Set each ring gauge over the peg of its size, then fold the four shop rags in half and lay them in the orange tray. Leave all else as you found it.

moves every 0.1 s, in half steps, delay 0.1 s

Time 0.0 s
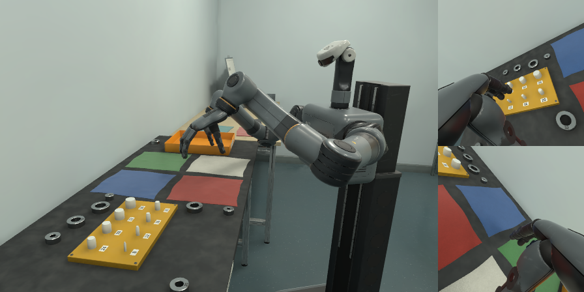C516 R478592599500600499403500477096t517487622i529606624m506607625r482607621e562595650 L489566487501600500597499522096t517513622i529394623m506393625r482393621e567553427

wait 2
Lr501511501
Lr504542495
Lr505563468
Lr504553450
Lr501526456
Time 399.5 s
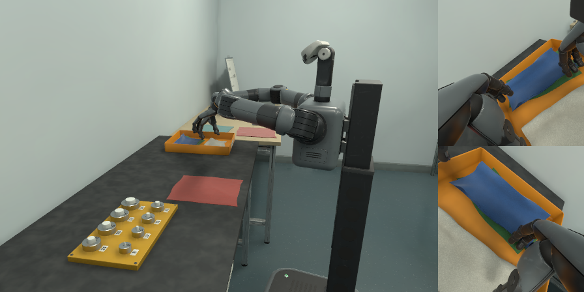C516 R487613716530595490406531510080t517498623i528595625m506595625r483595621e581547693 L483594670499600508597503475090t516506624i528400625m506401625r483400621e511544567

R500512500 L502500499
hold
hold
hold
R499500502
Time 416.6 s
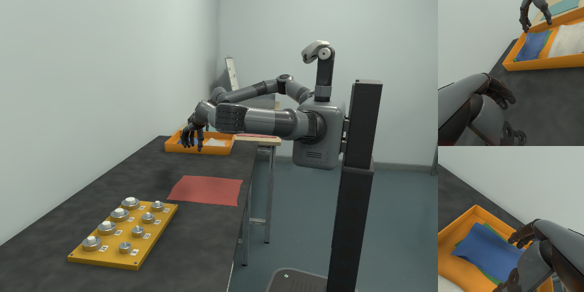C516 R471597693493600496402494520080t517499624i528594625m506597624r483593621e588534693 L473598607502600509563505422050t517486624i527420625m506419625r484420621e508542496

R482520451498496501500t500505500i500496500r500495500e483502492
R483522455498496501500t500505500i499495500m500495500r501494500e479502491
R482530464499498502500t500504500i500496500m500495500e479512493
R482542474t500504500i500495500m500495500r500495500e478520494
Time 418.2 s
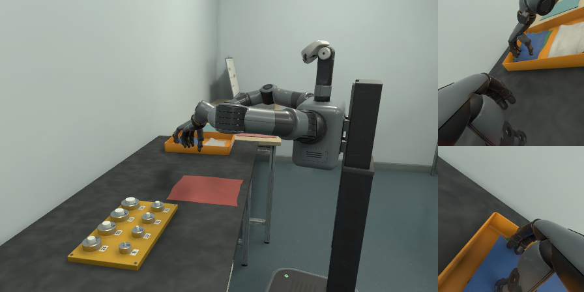C516 R451615682492600494402493517056t517510624i527583625m506583625r484584621e566546683 L473598607502600509563505422050t517486624i527420625m506419625r484420621e508542496

hold
hold
R506484500
R514466498
R517446495e522464511
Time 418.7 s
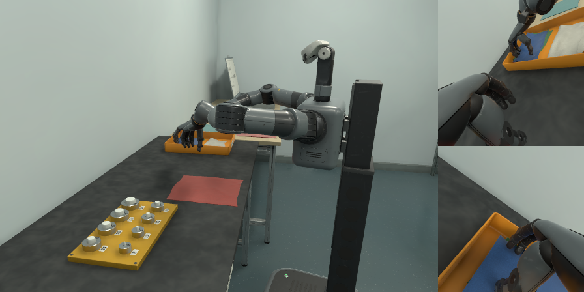C516 R451614682492600494402493517056t517510624i527583625m506583625r484584621e567545683 L473598607502600509563505422050t517486624i527420625m506419625r484420621e508542496

R520438490t500501500r500498500e524458510
R533444476500508500500r500499500
R548462464500516500500t499500500
R557478457500518500500t500504500i500497500m500499500
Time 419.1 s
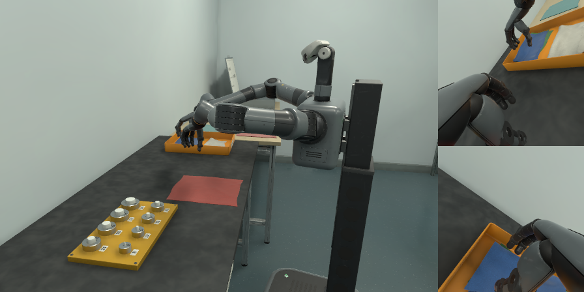C516 R456602680492599494402493520056t517511624i527583625m506583625r484583621e573537686 L473598607502600509563505422050t517486624i527420625m506419625r484420621e508542496

R558484453500518500500t499500500i500499500m500499500r500499500
R558488453499518498500t500504500i500498500
R557488451499518498500t500499500e532482510
R557490451499518498500t501500500m500499500e526480505
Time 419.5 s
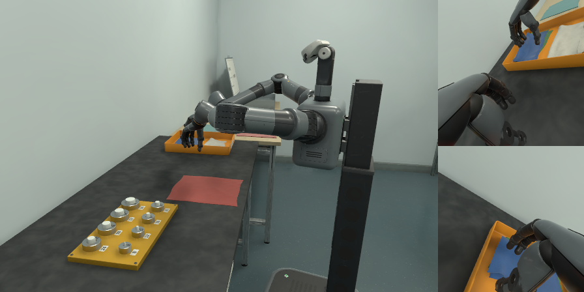C516 R470598669491599496406493535052t517513624i527581625m506582625r484582621e584531691 L473598607502600509563505422050t517486624i527420625m506419625r484420621e508542496

R559492450499520498500m500499500e522484504
R559492450499520498500r500499500e520486505
R559496450499518498500e515488502
R556502449499516498500t499500500m500499500e508490500
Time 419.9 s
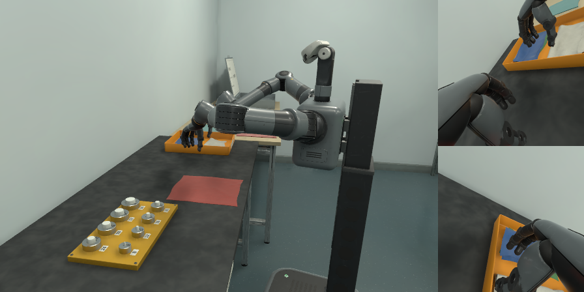C516 R481596659490599497412493546052t517512624i527581625m506582625r484582621e587528691 L473598607502600509563505422050t517486624i527420625m506419625r484420621e508542496

R556506449499516498500
R556506449499518498500t499501500
R556506449499518496500
R553506450499516496500
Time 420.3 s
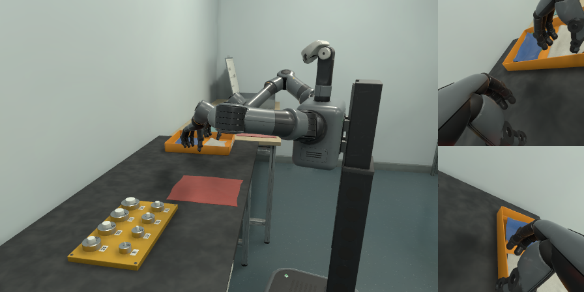C516 R494596649490599498419493558051t517513624i527581625m506581625r484581621e589527691 L473598607502600509563505422050t517486624i527420625m506419625r484420621e508542496

R548506456499514498500r500499500e487490489
R538506465499510498500
R527504476499508498500
R513502488
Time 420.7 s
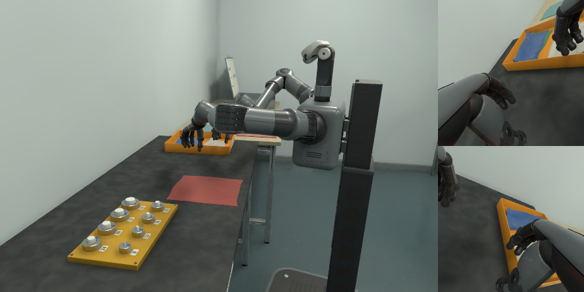C516 R504597639491600498425494566051t516513624i527581625m506581625r484580621e586525690 L473598607502600509563505422050t517486624i527420625m506419625r484420621e508542496

hold
hold
R500500500
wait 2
Re496494499 L500502500e498496501
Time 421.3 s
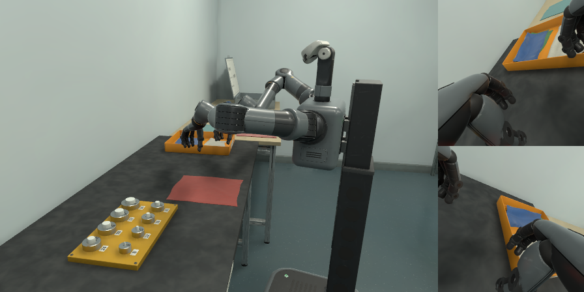C516 R506598638491600498426495567051t516513624i527581625m506581625r484580621e586525689 L473598607502600509563505422050t517486624i527420625m506419625r484420621e508542496

R500502500e494490500 Le498492501
Re492488500 Le498488501
Re492488500 Le498488501
Re490484501 Le496484501
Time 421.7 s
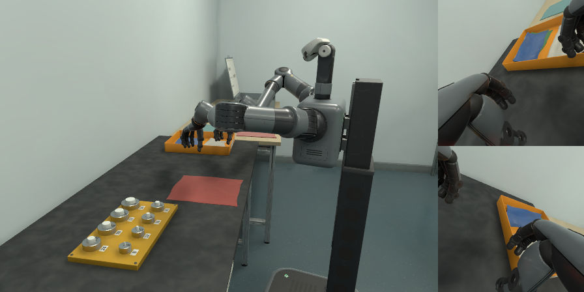C516 R506598638491600498426495567051t516513624i527581625m506581625r484580621e584523689 L473598607502600509563505422050t517486624i527420625m506419625r484420621e508540496

Re487482499 Le497482503
Re485480500 Le497482503
Re485480500 Le497482503
Re485480500 Le497480503
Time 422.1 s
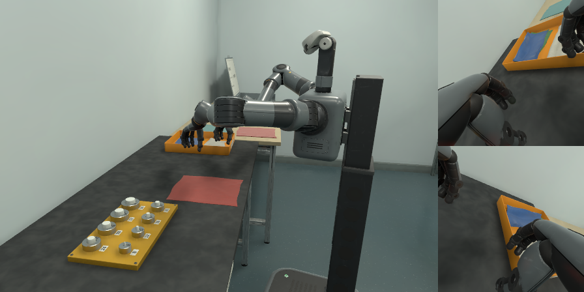C516 R506598638491600498426495567051t516513624i527581625m506581625r484580621e582520689 L473598607502600508563505422050t517486624i527420625m506419625r484420621e507537496

Re485480500 Le497480503
Re485480498 Le497480505
Re485482498 Le497482505
Re487482497 Le497482505
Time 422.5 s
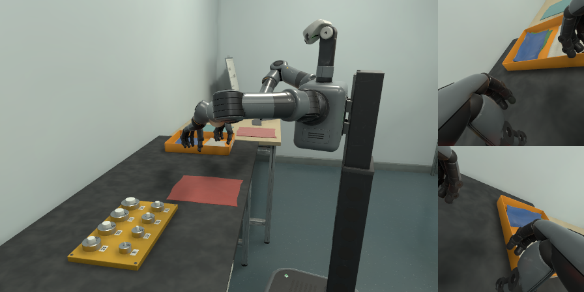C516 R506598638491600498426495567051t516513624i527581625m506581625r484580621e579515689 L473598607502600509563505422050t517486624i527420625m506419625r484420621e507532497

Re487482497 Le497484505
Re489486499 Le499486504
R500498500e491486498 L500498500e499486502
Re493488498 Le499490502
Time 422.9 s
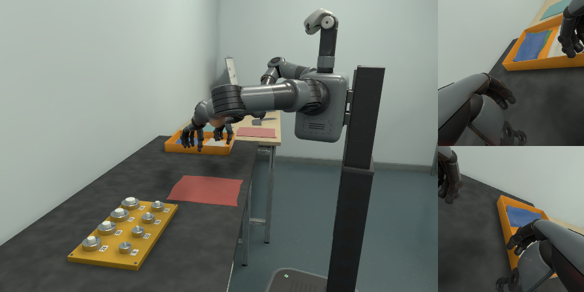C516 R506598638491600498426495567051t516513624i527581625m506581625r484580621e576511689 L473598607502600509563505422050t517486624i527420625m506419625r484420621e506528498

Re493490498 L500498500e499490502
Le499492504
hold
hold
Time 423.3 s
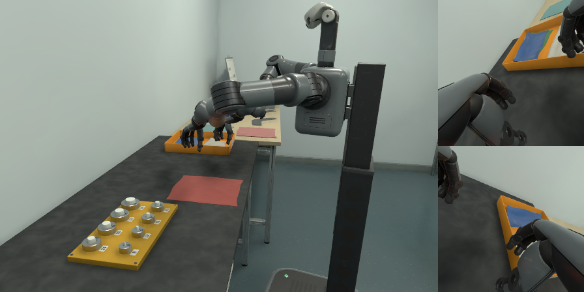C516 R506598638491600498426495567051t516513624i527581625m506581625r484580621e574509688 L473598607502600508563505422050t517486624i527420625m506419625r484420621e506526499

hold
hold
hold
B500500501
R500498500 B499500509
